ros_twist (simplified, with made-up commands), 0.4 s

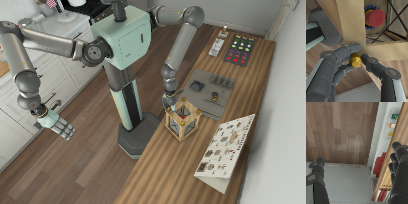R 201 -594 423, 1 0 -100, 91 41 1, 126, tips 0 -75 145, 23 74 147, 0 74 147, -23 74 147. L 434 -31 220, 0 0 -100, 94 -34 0, 17, tips 0 16 144, 23 -2 144, 0 -19 147, -23 -10 146. Base. Camera 864 -557 1188, -45 40 -80, 72 69 -6

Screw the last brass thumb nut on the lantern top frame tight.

right_twist: {linear: {x: 0.000, y: 0.000, z: 0.000}, angular: {x: 0.00, y: 0.00, z: 0.00}}
right_gripper: {position: 0.126}
right_thumb: {thumb_x: 0.000, thumb_y: 0.000, thumb_z: 0.000}
right_index: {index_x: 0.000, index_y: 0.000, index_z: 0.000}
right_middle: {middle_x: 0.000, middle_y: 0.000, middle_z: 0.000}
right_ring: {ring_x: 0.000, ring_y: 0.000, ring_z: 0.000}
left_twist: {linear: {x: 0.009, y: -0.017, z: -0.001}, angular: {x: 0.01, y: 0.00, z: -2.20}}
left_gripper: {position: 0.002}
left_thumb: {thumb_x: 0.000, thumb_y: 0.000, thumb_z: 0.000}
left_index: {index_x: 0.000, index_y: 0.000, index_z: 0.000}
left_middle: {middle_x: 0.000, middle_y: 0.000, middle_z: 0.000}
left_ring: {ring_x: 0.000, ring_y: 0.000, ring_z: 0.000}
cmd_vel: {linear: {x: 0.000, y: 0.000}, angular: {z: 0.000}}
